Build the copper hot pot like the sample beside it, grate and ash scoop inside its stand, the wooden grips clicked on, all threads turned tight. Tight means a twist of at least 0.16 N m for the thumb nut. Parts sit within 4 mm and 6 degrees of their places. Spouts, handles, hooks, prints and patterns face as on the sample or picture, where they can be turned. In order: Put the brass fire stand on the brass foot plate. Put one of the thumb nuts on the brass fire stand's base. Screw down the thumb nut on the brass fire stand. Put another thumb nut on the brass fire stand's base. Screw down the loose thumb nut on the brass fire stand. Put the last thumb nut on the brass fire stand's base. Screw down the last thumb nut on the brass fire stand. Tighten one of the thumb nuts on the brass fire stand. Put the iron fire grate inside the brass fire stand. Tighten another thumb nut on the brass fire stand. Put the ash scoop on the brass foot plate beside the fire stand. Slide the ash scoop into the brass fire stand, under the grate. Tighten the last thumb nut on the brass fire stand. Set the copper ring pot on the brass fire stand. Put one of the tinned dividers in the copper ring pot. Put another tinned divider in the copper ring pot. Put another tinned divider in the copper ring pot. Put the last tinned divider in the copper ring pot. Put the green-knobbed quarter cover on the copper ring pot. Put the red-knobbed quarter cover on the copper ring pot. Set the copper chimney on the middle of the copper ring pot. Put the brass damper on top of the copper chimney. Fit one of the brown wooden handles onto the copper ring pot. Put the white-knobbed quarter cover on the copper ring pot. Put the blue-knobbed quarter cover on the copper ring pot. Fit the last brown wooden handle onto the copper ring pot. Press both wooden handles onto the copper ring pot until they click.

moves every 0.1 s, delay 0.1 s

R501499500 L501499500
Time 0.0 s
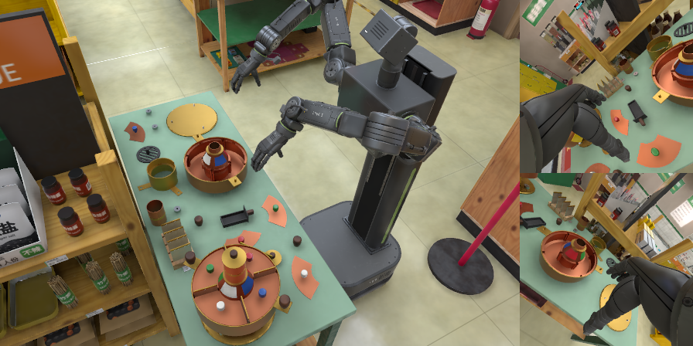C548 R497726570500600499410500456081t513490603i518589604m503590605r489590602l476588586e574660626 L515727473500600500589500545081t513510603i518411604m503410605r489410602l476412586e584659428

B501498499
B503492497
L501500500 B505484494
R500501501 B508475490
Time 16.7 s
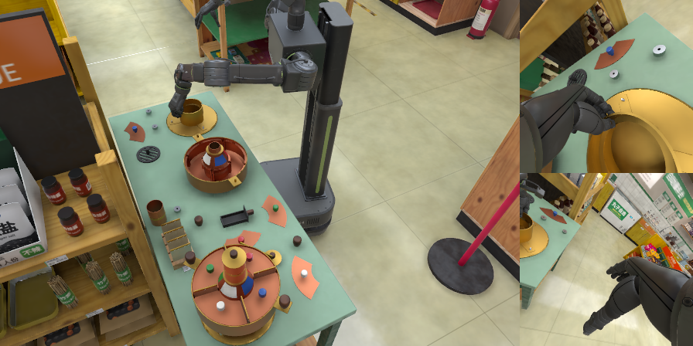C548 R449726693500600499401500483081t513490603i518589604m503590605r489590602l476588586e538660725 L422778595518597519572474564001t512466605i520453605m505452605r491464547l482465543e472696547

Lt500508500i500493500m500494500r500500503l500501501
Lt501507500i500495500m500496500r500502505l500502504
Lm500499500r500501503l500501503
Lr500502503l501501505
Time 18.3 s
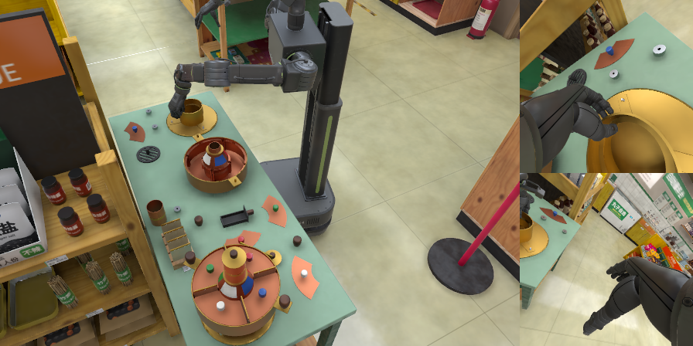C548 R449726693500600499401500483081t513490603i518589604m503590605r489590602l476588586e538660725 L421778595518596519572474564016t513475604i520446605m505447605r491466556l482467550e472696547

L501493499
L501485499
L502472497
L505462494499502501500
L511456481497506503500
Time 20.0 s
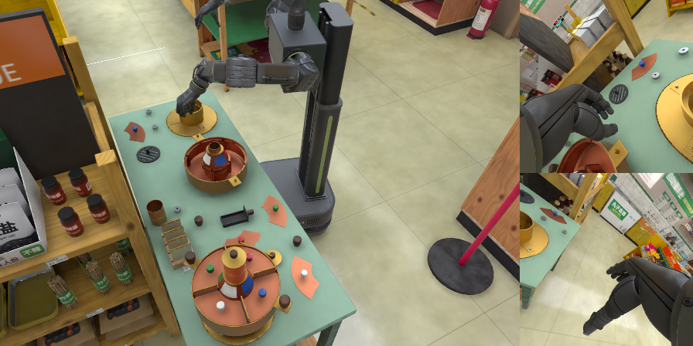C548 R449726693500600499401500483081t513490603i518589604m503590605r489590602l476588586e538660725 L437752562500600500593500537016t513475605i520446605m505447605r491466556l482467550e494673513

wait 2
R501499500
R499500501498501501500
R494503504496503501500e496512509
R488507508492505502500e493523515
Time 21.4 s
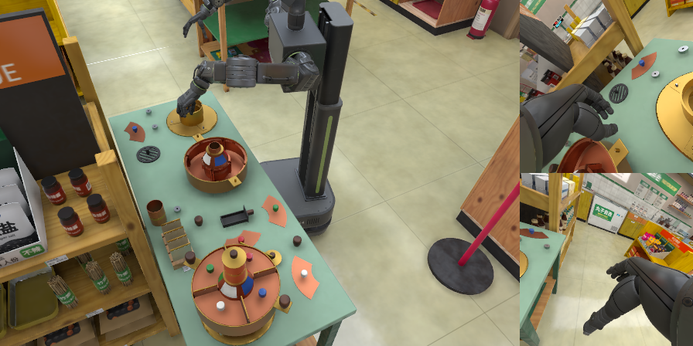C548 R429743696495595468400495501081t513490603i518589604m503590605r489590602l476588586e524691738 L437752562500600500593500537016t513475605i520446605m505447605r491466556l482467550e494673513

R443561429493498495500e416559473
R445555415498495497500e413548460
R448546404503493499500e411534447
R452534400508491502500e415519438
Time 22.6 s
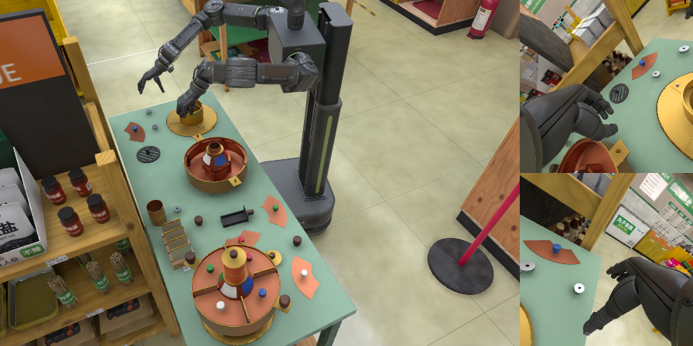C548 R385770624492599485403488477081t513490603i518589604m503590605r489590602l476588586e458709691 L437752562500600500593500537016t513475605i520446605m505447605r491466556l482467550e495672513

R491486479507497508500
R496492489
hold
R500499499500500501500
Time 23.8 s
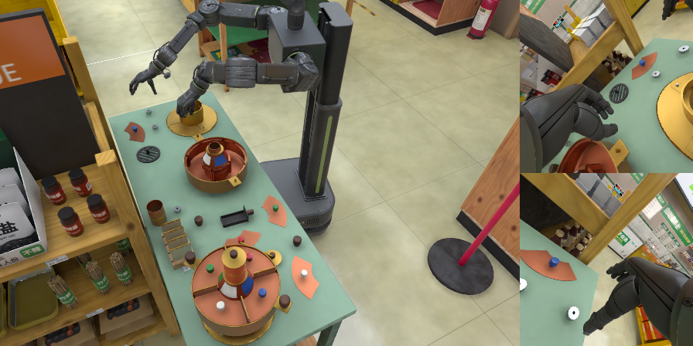C548 R380765615481598494406480472081t513490603i518589604m503590605r489590602l476588586e455704681 L437752562500600500593500537016t513475605i520446605m505447605r491466556l482467550e495672513

hold
hold
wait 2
Ri499500500m500489500r500496501
Ri497500500m500467492r500476499l501487505
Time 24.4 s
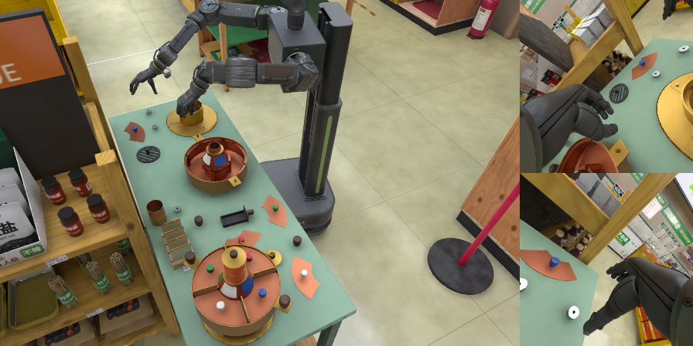C548 R380765615481598494406480472081t513490603i518589604m503589605r489590602l476588586e455704682 L437752562500600500593500537016t513475605i520446605m505447605r491466556l482467550e495672513

Ri496500500m501453473r501450481l504461502
Ri496500500m502462461r502452459l506448481
Rm502482468r502473457l504462461
Rr501494474l502486467
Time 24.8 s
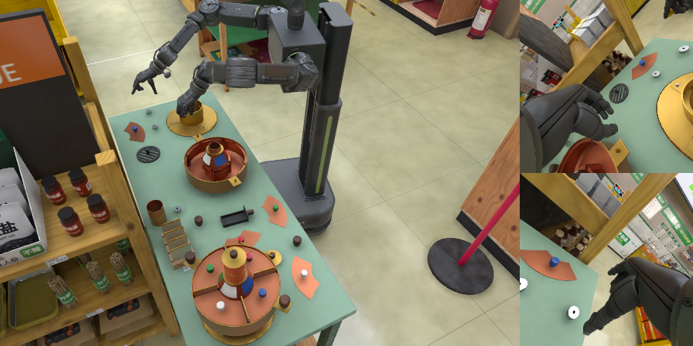C548 R380765615481598494406480472063t513490603i514589604m504541579r490540582l480547586e455704682 L437752562500600500593500537016t513475605i520446605m505447605r491466556l482467550e495672513

Rl500499482
Rm500500498l501500496
R501502500t500504501i500496501r500500499l501500497
R501508500501500498500t500510501i500490501
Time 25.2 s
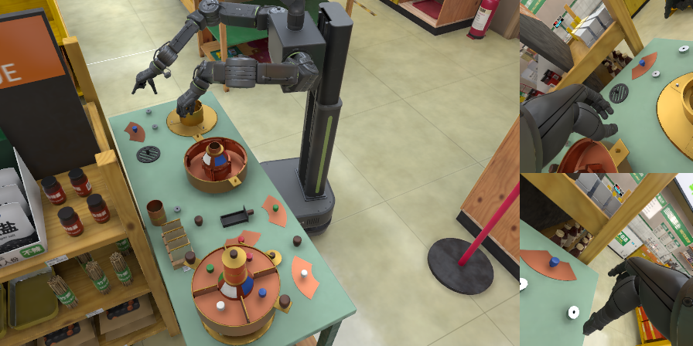C548 R380765615481598494406480472060t513489603i513588604m506537563r491534556l482532552e455704682 L437752562500600500593500537016t513475605i520446605m505447605r491466556l482467550e495672513

R500517500502500495500t500512501i500488501
R500529499503500491500t500513500i500491499
R499537499504500489500t500512500i500492499
R500540499504500488500t500512500i500490500
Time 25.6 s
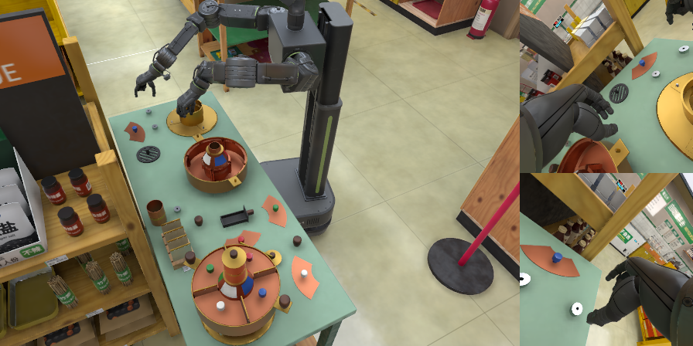C548 R380771615487599496405487472038t513504605i513573605m505537562r491534556l482532550e454707677 L437752562500600500593500537016t513475605i520446605m505447605r491466556l482467550e495672513

R500536499503500490500t500509500r500500499
R501528500502500492500t500499500i500499500e498515479
R501519500t500502500i500497500
R501510500501500498500t500501500i500495500
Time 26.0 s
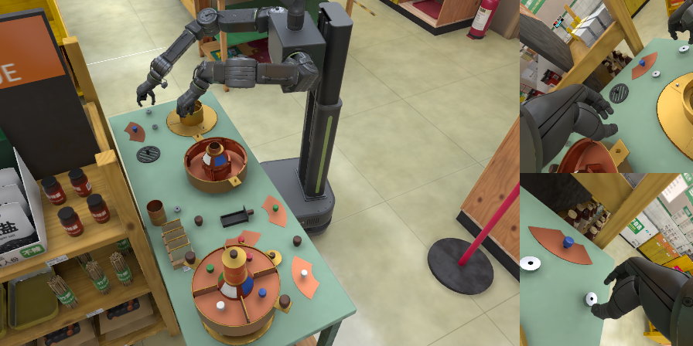C548 R380782615498600499404498471025t513513605i513565606m505537562r492534555l482532550e454712672 L437752562500600500593500537016t513475605i520446605m505447605r491466556l482467550e495672513

Rt501521496i502478495m500500498r500500499l500501499
Rt500502500i500499500m499500500r500500501l500501500
Rm500500501r500500501
Ri499510502m500500501l500500501
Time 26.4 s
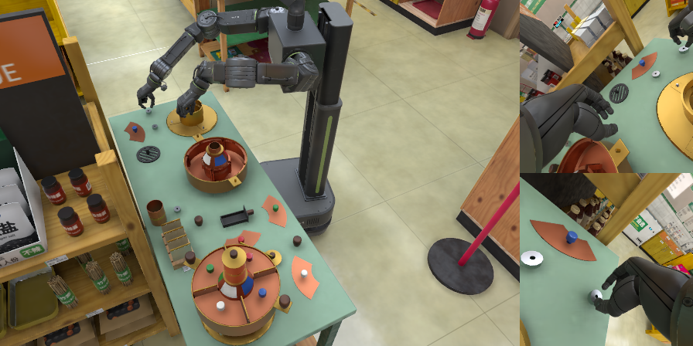C548 R380784615500600500404500471008t513523603i514552604m505537561r492534555l482533549e453713670 L437752562500600500593500537016t513475605i520446605m505447605r491466556l482467550e495672513

hold
R501502501t500499500
R501505501
R501511501
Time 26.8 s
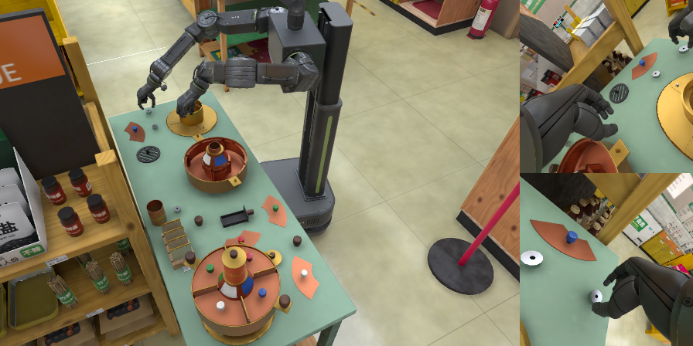C548 R380785615500600500404500471021t513516605i513562606m505537562r492534556l482533550e453713670 L437752562500600500593500537016t513475605i520446605m505447605r491466556l482467550e495672513

R502514501
R502515501
R502512501
hold
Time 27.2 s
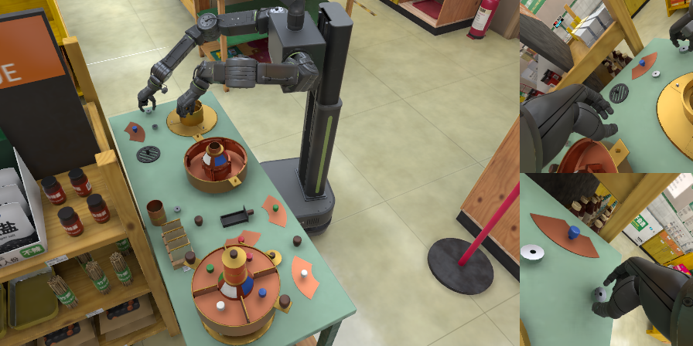C548 R380789615500600500404500471021t513516605i513562606m505537562r492534556l482533550e454715669 L437752562500600500593500537016t513475605i520446605m505447605r491466556l482467550e495672513

hold
R501500500500500500500
hold
hold
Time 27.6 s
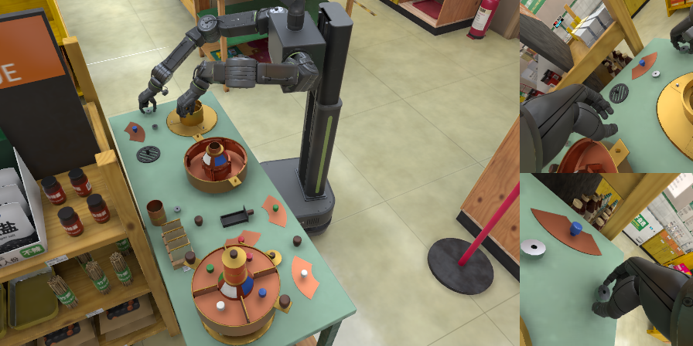C548 R380791615500600500404500471021t513516605i513562606m505537562r492534556l482533550e454717669 L437752562500600500593500537016t513475605i520446605m505447605r491466556l482467550e495672513

hold
Rt500505500i500494500
Rt500506500
Ri500493500
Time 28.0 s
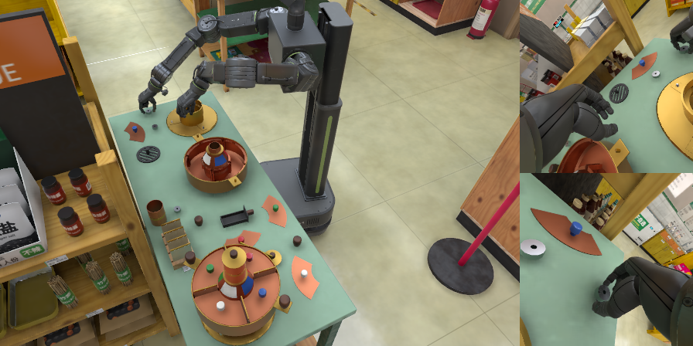C548 R380791615500600500404500471015t513519605i513558606m505537562r492534556l482533550e454717668 L437752562500600500593500537016t513475605i520446605m505447605r491466556l482467550e495672513

Rt500505500i500493500
Rt500504500i500495500
Rt500505499i501494498r500500499l500500499
Rt501511497i502489496m500500498r500500498l500500498
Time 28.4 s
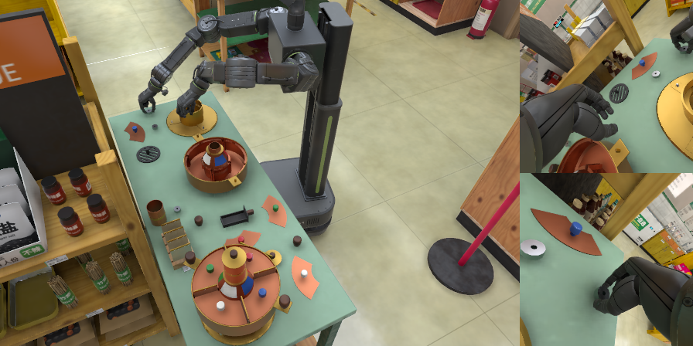C548 R380791615500600500404500471012t513521605i513555606m505537562r492534556l482533550e454717668 L437752562500600500593500537016t513475605i520446605m505447605r491466556l482467550e495672513

Rt501516495i503485494m500500497r500500497
Ri502486495l501500498
Rt501516495i502485495m500500497r500500498l501501498
Rr500500498
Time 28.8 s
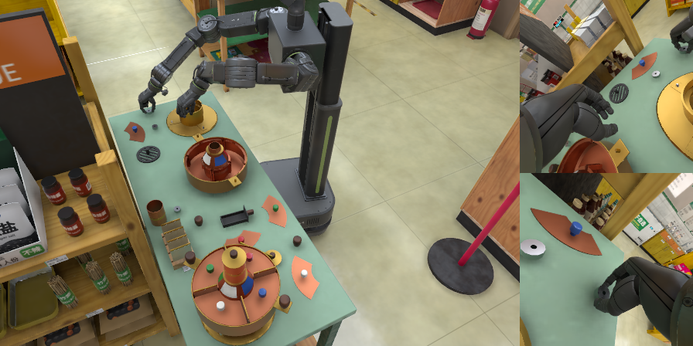C548 R380791615500600500404500471010t513522604i513554605m505537559r492534553l482534547e454717668 L437752562500600500593500537016t513475605i520446605m505447605r491466556l482467550e495672513

Rm500500497r500500498l500500498
hold
Ri502484495m500500497r500500498l500500498
hold
R503494501m500500498r500501498l500501498
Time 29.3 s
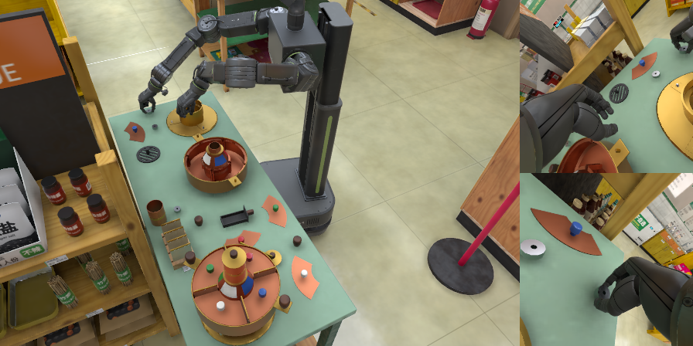C548 R380791615500600500404500471010t513523604i513554605m505537556r492533550l482534545e454717668 L437752562500600500593500537016t513475605i520446605m505447605r491466556l482467550e495672513

R505487501
R517481504m500501498r500501498
R533478508500499500500e501478532
R550480513500498500500e505474544
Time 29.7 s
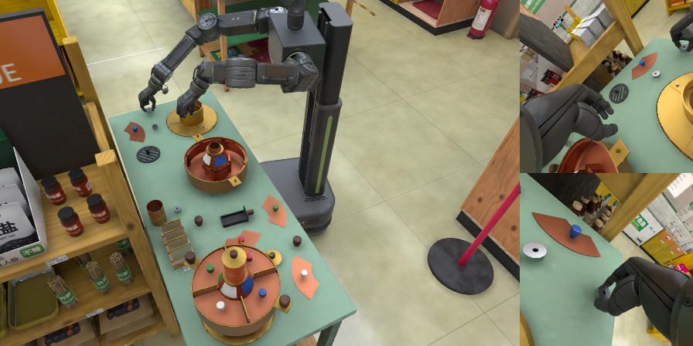C548 R382787616500600500404500471010t513523604i513554606m505538553r492535548l482535543e454713674 L437752562500600500593500537016t513475605i520446605m505447605r491466556l482467550e495672513

R562483516
R570487518500498499500
R573490518500497499500
R572493517
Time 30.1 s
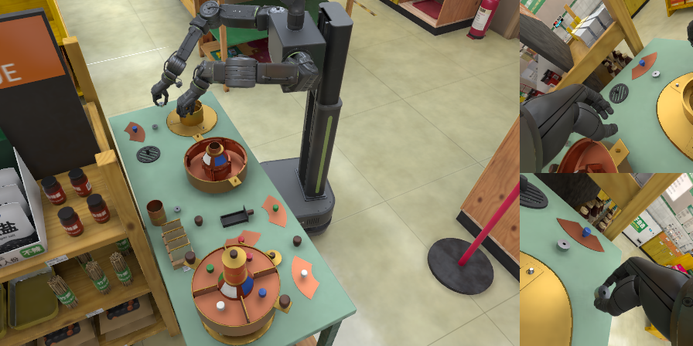C548 R398783619499600500405499470010t513523604i513554606m505538553r492535547l482535543e456707686 L437752562500600500593500537016t513475605i520446605m505447605r491466556l482467550e495672513

R570495516500497499500e516496537
R563498515t500514496r500501499l500501499
R554501513500498499500
R541505510
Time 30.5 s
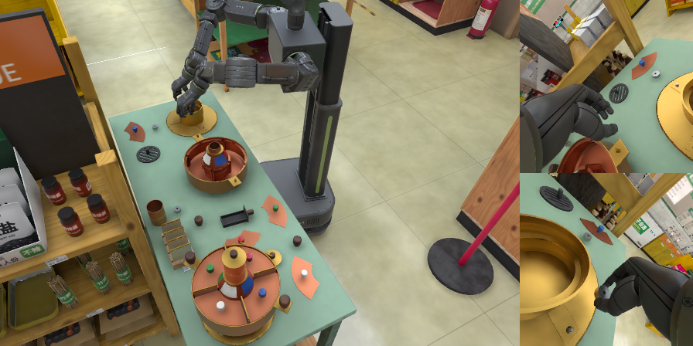C548 R420781624499600500406499467010t513523604i513554606m505538553r492535547l482535543e462706699 L437752562500600500593500537016t513475605i520446605m505447605r491466556l482467550e495673513

R528507506
R516507503
hold
hold
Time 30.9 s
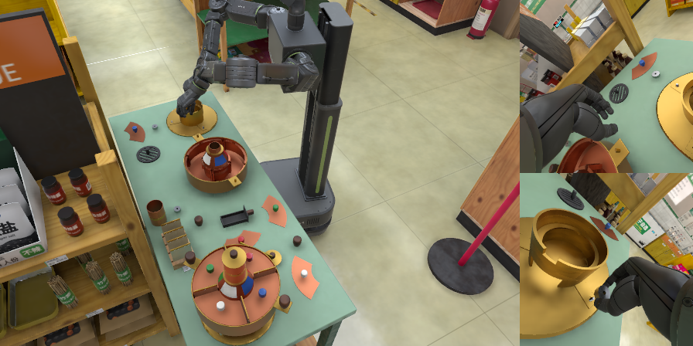C548 R431783627500600500406500466011t513523604i513554606m505538553r492535547l482536542e465708703 L437752562500600500593500537016t513475605i520446605m505447605r491466556l482467550e495673513

hold
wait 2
R501501500500500501500
R501502500
R501504500
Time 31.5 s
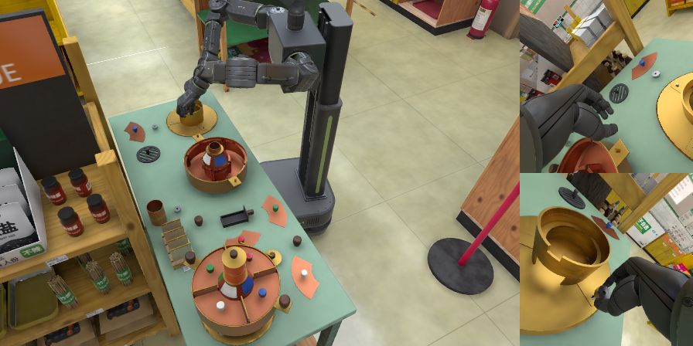C548 R432783627500600500406500466011t513523604i513554606m505538553r492535547l482536542e465709704 L437752562500600500593500537016t513475605i520446605m505447605r491466556l482467550e495673513

R501505500
R501507500
R501507500
R500507500500500501500
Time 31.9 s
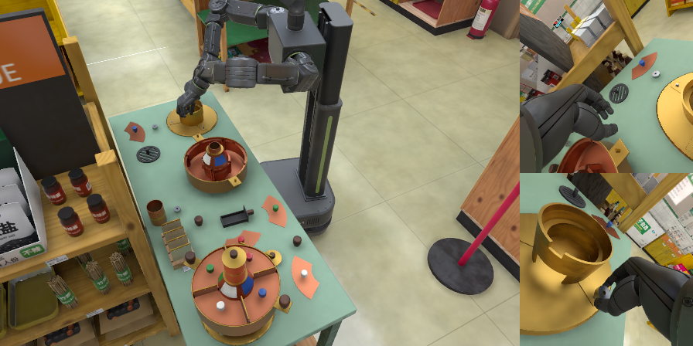C548 R432785627500600500406500466011t513523604i513554606m505538553r492535547l482536542e465710703 L437752562500600500593500537016t513475605i520446605m505447605r491466556l482467550e495673513

R501506500
R501504500
R501502499
hold
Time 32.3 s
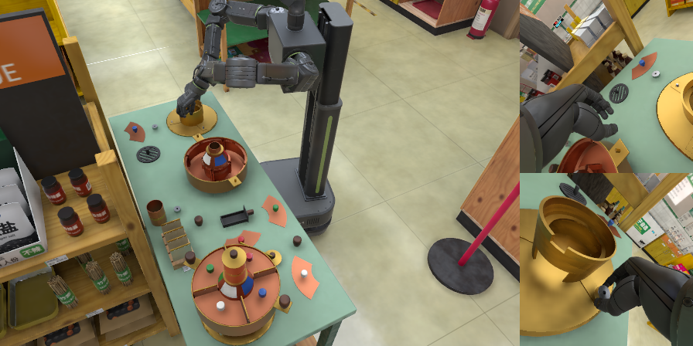C548 R432787627499600500406499466010t513523604i513554606m505538553r492535547l482536542e465712703 L437752562500600500593500537016t513475605i520446605m505447605r491466556l482467550e495673513

hold
R501500500t500508498i501492498m500500501r500500501
Rt500498500i500502500l500500501
Rt500495500i501505500m500500502r500499502l500499502
Rt496496500i504503500m500500502
Rt490500500i509500500m500500502r500499502
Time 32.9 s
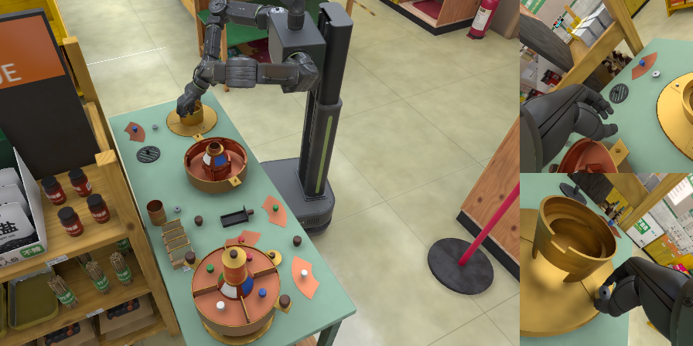C548 R432788627499600500406499466015t513520604i513558606m505538554r492535548l481535544e464712703 L437752562500600500593500537016t513475605i520446605m505447605r491466556l482467550e495673513

Rt487504500i512496500m500500502l501500501
Rt489507500i511494500
Rt496508500i505493500r500500501l500500501
Rt503509500i498491499m500500501l500500501
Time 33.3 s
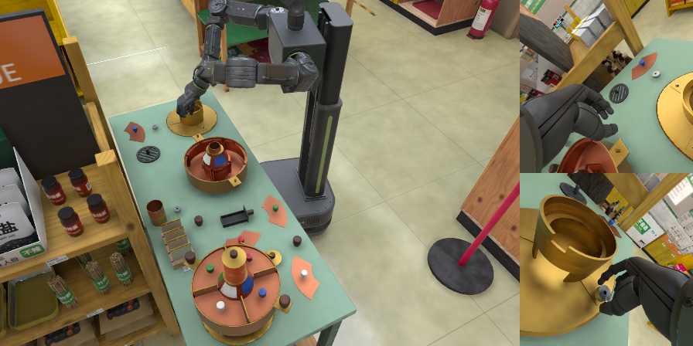C548 R432788627499600500406499466011t500522604i526555606m505538556r492534550l482535545e464712703 L437752562500600500593500537016t513475605i520446605m505447605r491466556l482467550e495673513

Rt508511499i494489497r500500501
Rt509507500i494492498
Rt509506499m500500501r500500501
Rt509506499i495493497
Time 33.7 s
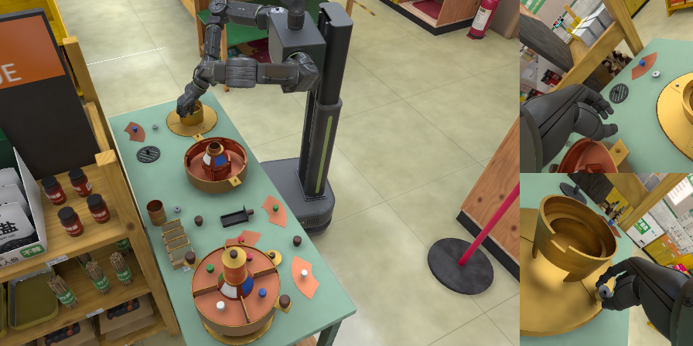C548 R432788627499600500406499466003t501528605i524549606m505538557r492534551l482535546e465712703 L437752562500600500593500537016t513475605i520446605m505447605r491466556l482467550e495673513

Rt509507498i495493497
Rt509508498i494493497l500500501
Rt510508498i494493497
Rt510509497i495492497
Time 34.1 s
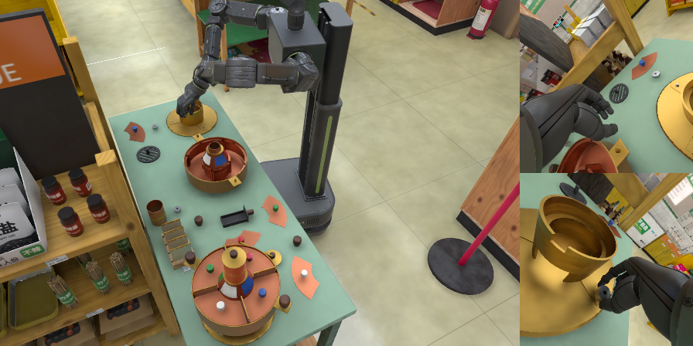C548 R432788627499600500406499466008t505524605i519552606m505538558r492534551l482535546e464712703 L437752562500600500593500537016t513475605i520446605m505447605r491466556l482467550e495673513

Rt509510497i496491497
Rt508511497
Rt504500500i498500500
Rt502497500i499503500
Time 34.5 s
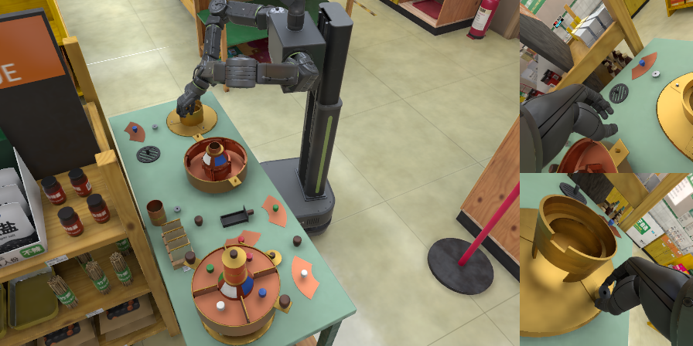C548 R431788627499600500406499466010t512523605i513554606m505538558r492534552l482535547e465712703 L437752562500600500593500537016t513475605i520446605m505447605r491466556l482467550e495673513

Rt501496499i499504499
Rt499497499i501503499
Rt492499500i506501500
Rt487503500i512497500
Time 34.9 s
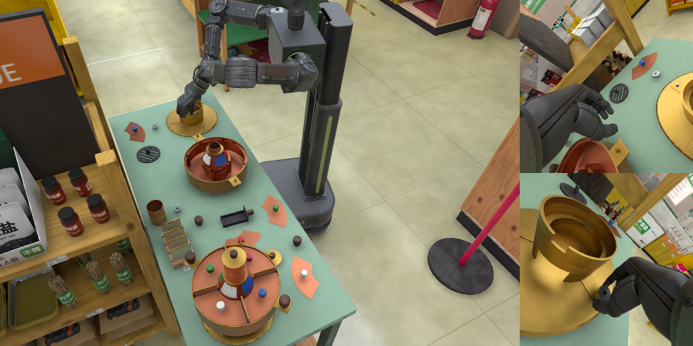C548 R432787627499600500406499466016t514519604i513558605m505538558r492534552l482535547e464712703 L437752562500600500593500537016t513475605i520446605m505447605r491466556l482467550e495673513

Rt486506500i513494500
Rt492507500i508493500
Rt499509500i500492499
Rt506510499i495490498
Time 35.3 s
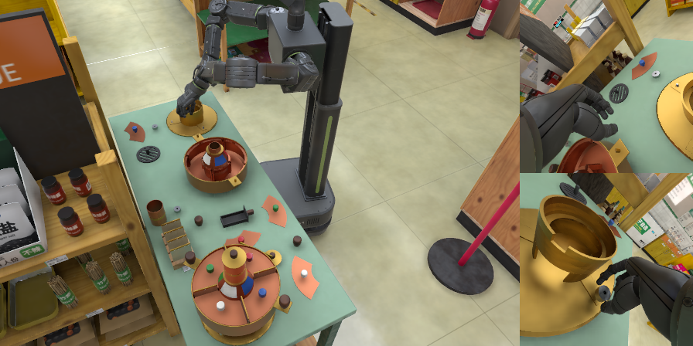C548 R432788627499600500406499466009t499524604i527553606m505538558r492534552l482535547e464712703 L437752562500600500593500537016t513475605i520446605m505447605r491466556l482467550e495673513

Rt508510498i494489497
Rt509506499i495493498
Rt509506499
Rt509506499i495493497
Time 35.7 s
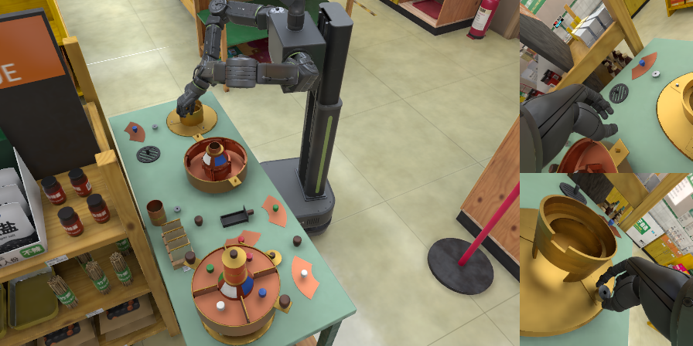C548 R432788627499600500406499466003t501528604i524549606m505538558r492534552l482535547e465712703 L437752562500600500593500537016t513475605i520446605m505447605r491466556l482467550e495673513

Rt510507498i495493497
Rt510508498i494493497
Rt511509498i494492497
Rt510510497i495491497
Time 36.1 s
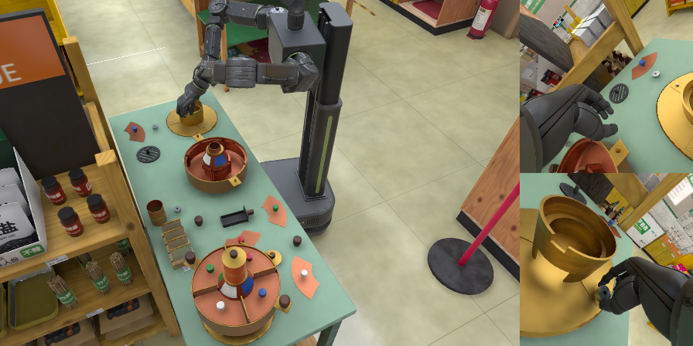C548 R431788627499600500406499466008t505524604i520552606m505538558r492534552l482535547e464712703 L437752562500600500593500537016t513475605i520446605m505447605r491466556l482467550e495673513

Rt509511497i497490497
hold
Rt503499500i498501500
Rt502496500i499504500
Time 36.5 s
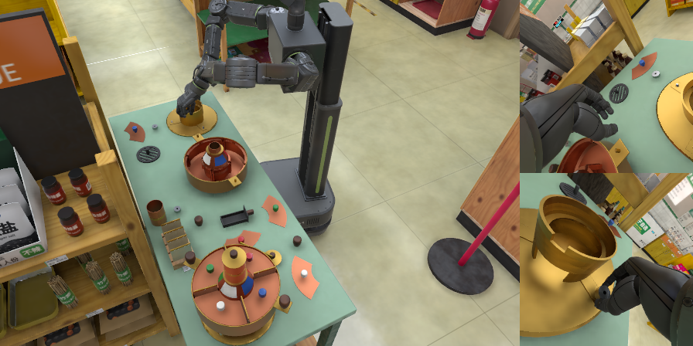C548 R431788627499600500406499466011t513523605i513555606m505538558r492534552l482535547e465712703 L437752562500600500593500537016t513475605i520446605m505447605r491466556l482467550e495673513

Rt501496499
Rt495498499i504502499
Rt489501500i510499500
Rt486505500i514495500
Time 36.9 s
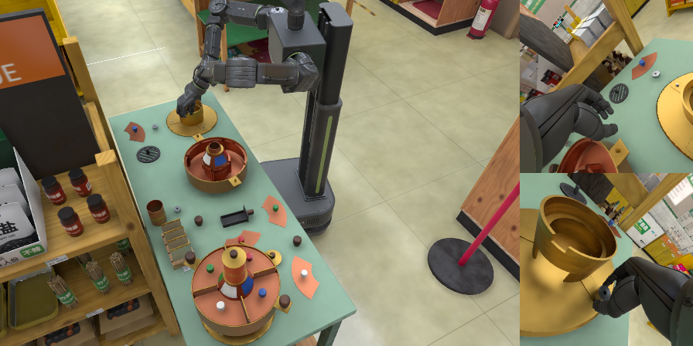C548 R432788627499600500406499466017t511519604i515558606m505538558r492534552l482535547e464712703 L437752562500600500593500537016t513475605i520446605m505447605r491466556l482467550e495673513

Rt489507500i510493500
Rt496508500i503492499
Rt504510499i497491498
Rt508511499i494489497
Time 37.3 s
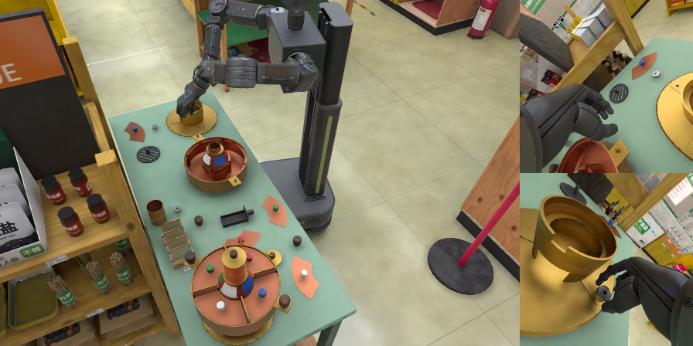C548 R432788627499600500406499466005t499526604i526550605m505538558r492534552l482535547e464712703 L437752562500600500593500537016t513475605i520446605m505447605r491466556l482467550e495673513

Rt510507500i495492498
Ri495493498
Rt509507499i495493497
R501500500t510507498i495493497
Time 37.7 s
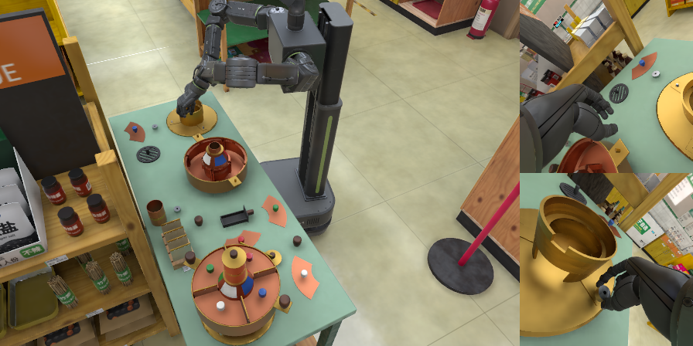C548 R432787627499600500406499466005t502526605i524550606m505538558r492534552l482535547e465712703 L437752562500600500593500537016t513475605i520446605m505447605r491466556l482467550e495673513

Rt510508498i494492497
Rt511508497i494492497
Rt511509497i494491497
Rt510511497
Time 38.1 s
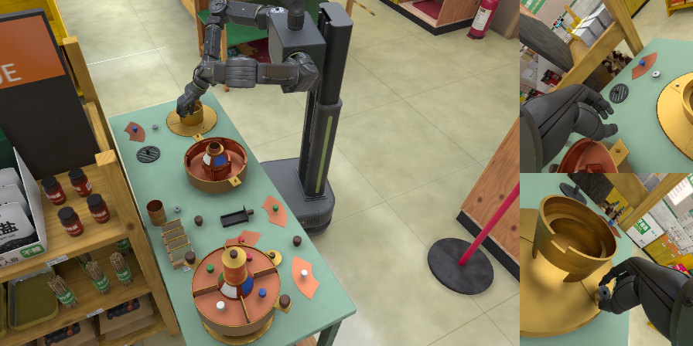C548 R432788627499600500406499466010t506524605i519554606m505538558r492534552l482535547e464712703 L437752562500600500593500537016t513475605i520446605m505447605r491466556l482467550e495673513

Ri498489497
Rt503501500i498500500
Rt502498500i499503500
Rt501496499i499504499
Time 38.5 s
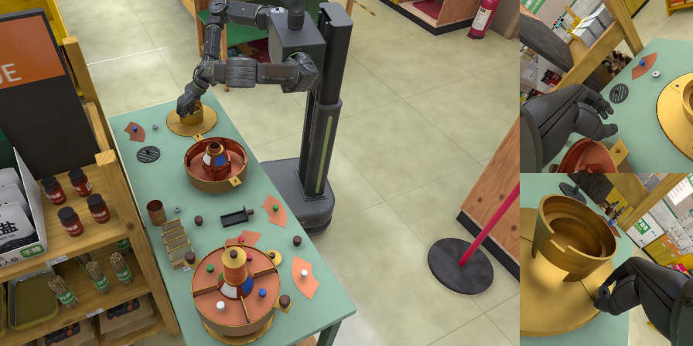C548 R431788627499600500406499466012t513522605i513555606m505538558r492534552l482535547e465712703 L437752562500600500593500537016t513475605i520446605m505447605r491466556l482467550e495673513

Rt498497499i502502499
Rt491500500i507500500
Rt486504500i512496500
Rt486507500i512494500
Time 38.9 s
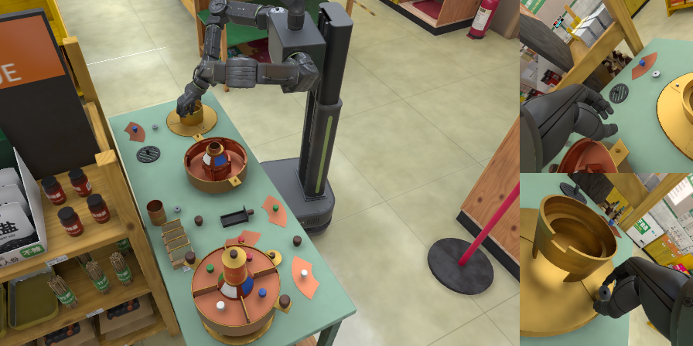C548 R432788627499600500406499466017t511519604i515558606m505538558r492534552l482535547e464712703 L437752562500600500593500537016t513475605i520446605m505447605r491466556l482467550e495673513

Rt493508500i506493500
Rt502509500i500492499
Rt508511499i495489498
Rt508510498i494490497
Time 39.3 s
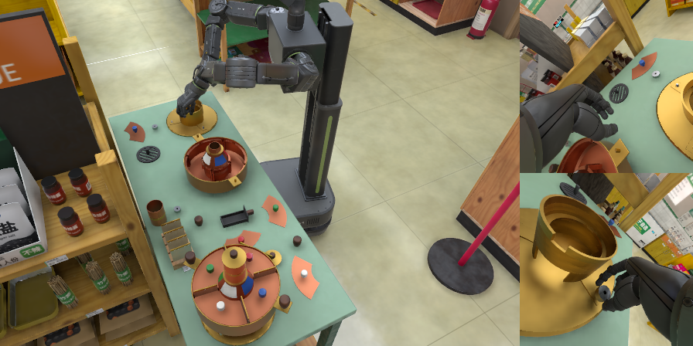C548 R432788627499600500406499466003t499527605i525549605m505538558r492534552l482535547e465712703 L437752562500600500593500537016t513475605i520446605m505447605r491466556l482467550e495673513

Rt509506499i495493497
Rt509505499
Rt510506499i495493497
Rt510507498i494493497
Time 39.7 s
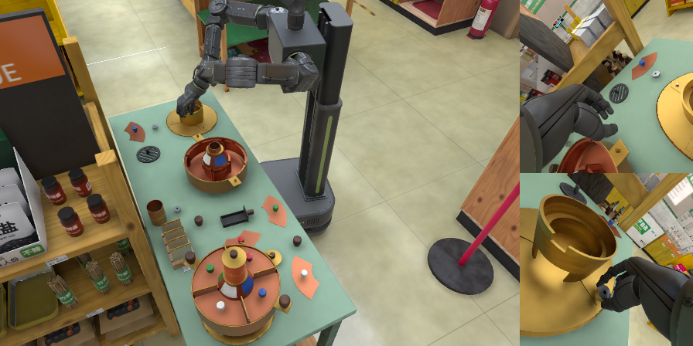C548 R431788627499600500406499466005t502526604i523550605m505538558r492534552l482535547e465712703 L437752562500600500593500537016t513475605i520446605m505447605r491466556l482467550e495673513

Rt511508498i494493497
Rt510509497i494492497
Rt509510497
Rt508511497
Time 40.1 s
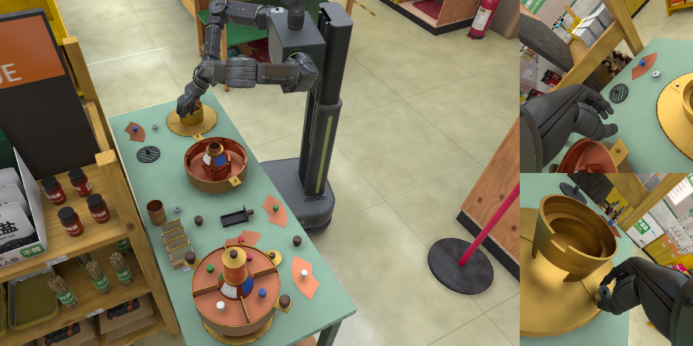C548 R431788627499600500406499466010t508524605i517554606m505538558r492534552l482535547e465712703 L437752562500600500593500537016t513475605i520446605m505447605r491466556l482467550e495673513

hold
Rt503498500i499502500
Rt502495500i498505500
Rt500496500i499504500
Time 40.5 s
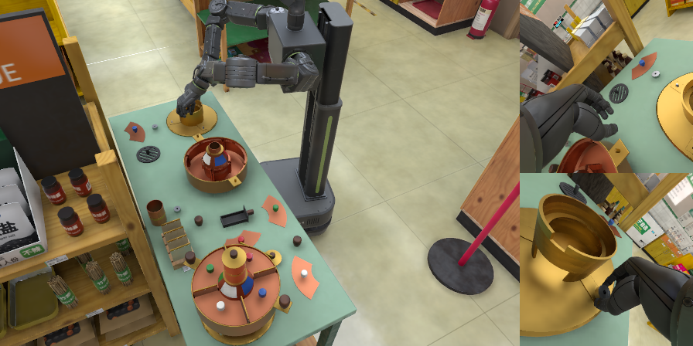C548 R431788627499600500406499466011t513523605i513555606m505538558r492534552l482535547e465712703 L437752562500600500593500537016t513475605i520446605m505447605r491466556l482467550e495673513

Rt494498500i505502500
Rt488502500i511498500
Rt485506500i513494500
Rt490507499i509493499
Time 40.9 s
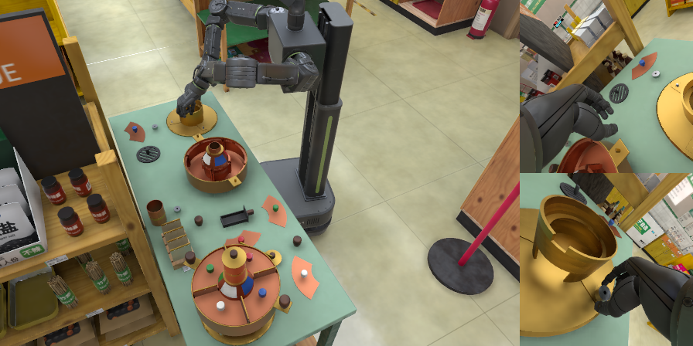C548 R432788627499600500406499466015t505520605i521558606m505538558r492534552l482535547e464712703 L437752562500600500593500537016t513475605i520446605m505447605r491466556l482467550e495673513

Rt498508499i502492499
Rt506510499i496490498
Rt509511499i494489498
Rt509507500i495493498
